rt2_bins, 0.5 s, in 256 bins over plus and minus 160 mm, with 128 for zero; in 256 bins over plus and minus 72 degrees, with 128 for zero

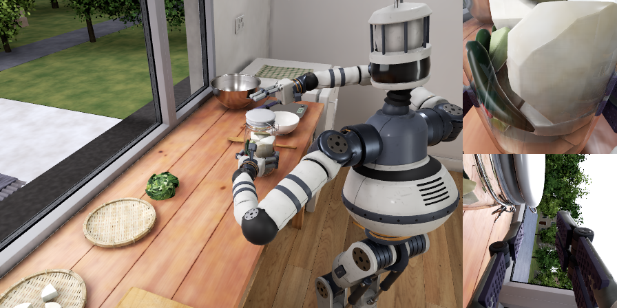R 418 236 1056, -7 98 -17, 0 17 98, 38. L 347 260 883, 74 -64 -18, -66 -75 -1, 117. Camera -664 794 1572, 79 -33 -52, -39 -92 -2

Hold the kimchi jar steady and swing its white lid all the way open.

0 128 129 128 128 128 128 174 128 128 126 128 128 128 28
